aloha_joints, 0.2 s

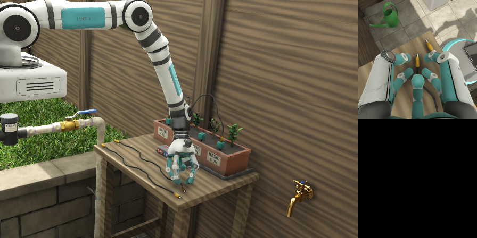R joints 11 75 79 -45 48 -71, 550 -227 830, -27 -48 -84, -18 88 -44, 35, tips 0 -37 146, 35 -11 147, 11 15 146, 13 -17 93, -17 -6 146. Torso joints 865. Camera -270 -1042 1432, 65 69 -31, 75 -66 10
[0.191, 1.309, 1.371, -0.781, 0.833, -1.235, 0.22, 0.000, -0.037, 0.146, 0.035, -0.011, 0.147, 0.011, 0.015, 0.146, 0.013, -0.017, 0.093, -0.017, -0.006, 0.146, 0.865]

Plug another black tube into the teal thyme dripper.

[0.192, 1.342, 1.339, -0.779, 0.832, -1.232, 0.22, 0.000, -0.036, 0.146, 0.035, -0.011, 0.147, 0.010, 0.014, 0.146, 0.013, -0.017, 0.094, -0.017, -0.006, 0.146, 0.865]
